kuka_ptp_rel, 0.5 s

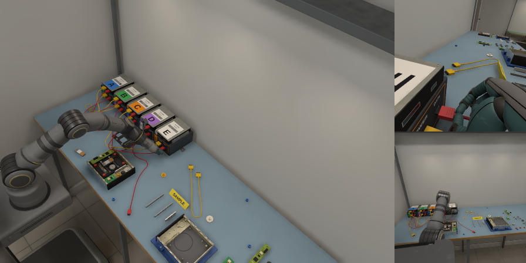R joints 17 52 19 87 90 -51 -9, 623 -143 33, 58 -9 -81, -14 -99 0, 0, tips 14 33 90, 16 44 91, 5 38 52. Torso joints 564. Base. Camera -49 -870 1203, 55 43 -72, 69 -72 10

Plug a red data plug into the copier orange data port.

PTP_REL {A1 -0.47, A2 1.13, A3 0.21, A4 -2.07, A5 0.66, A6 -0.52, A7 -1.17}
SET_thumb({thumb_x -0.4, thumb_y 0.9, thumb_z -0.7})
SET_index({index_x 0.5, index_y -1.0, index_z -0.5})
